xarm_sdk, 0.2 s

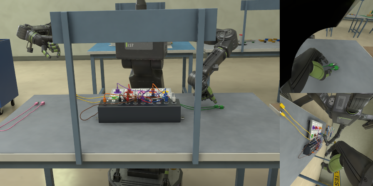R 396 -368 271, 65 57 -51, -65 76 1, 13, tips 15 27 124, 15 66 125, 6 43 74, -10 40 66, -22 39 59. L 300 419 51, -28 57 -77, 89 45 1, 12, tips 15 -28 124, 15 -65 125, 7 -44 74, -10 -41 66, -21 -39 59. Base. Camera 1688 394 530, -92 -23 -31, -23 97 -2
right.set_servo_cartesian([396.2, -367.5, 271.2, 178.6, 59.6, -140.5])
right.set_gripper_position(114)
right.move_thumb(15.1, 27.1, 124.4)
right.move_index(15.3, 66.4, 125.1)
right.move_middle(6.5, 43.5, 74.4)
right.move_ring(-9.6, 39.9, 66.5)
right.move_little(-21.7, 39.1, 59.2)
left.set_servo_cartesian([299.6, 419.3, 51.4, 179.5, -39.7, 117.0])
left.set_gripper_position(103)
left.move_thumb(14.8, -27.9, 123.9)
left.move_index(15.3, -65.4, 125.4)
left.move_middle(6.5, -43.7, 74.0)
left.move_ring(-10.3, -40.6, 65.9)
left.move_little(-21.2, -39.0, 59.4)
base.move(0.0, 0.0, 0.0)

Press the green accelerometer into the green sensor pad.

right.set_servo_cartesian([396.4, -367.4, 270.9, 178.5, 59.5, -140.6])
right.set_gripper_position(113)
right.move_thumb(15.1, 27.4, 124.3)
right.move_index(15.1, 66.1, 125.1)
right.move_middle(6.3, 43.7, 73.9)
right.move_ring(-9.5, 39.9, 66.5)
right.move_little(-21.5, 39.1, 59.3)
left.set_servo_cartesian([299.8, 418.9, 51.8, 179.5, -39.7, 117.1])
left.set_gripper_position(102)
left.move_thumb(15.6, -28.2, 124.3)
left.move_index(15.1, -64.9, 125.0)
left.move_middle(6.5, -43.7, 73.8)
left.move_ring(-10.5, -40.7, 66.1)
left.move_little(-20.9, -39.1, 59.3)
base.move(0.0, 0.1, 0.0)
